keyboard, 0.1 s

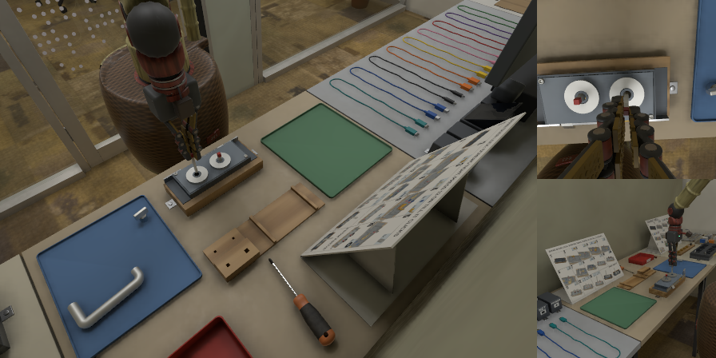R -186 525 512, 0 100 0, -76 1 -64, 4. Base. Camera 1479, -1 77 63, 100 1 0

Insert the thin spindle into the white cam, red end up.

> f3 x4
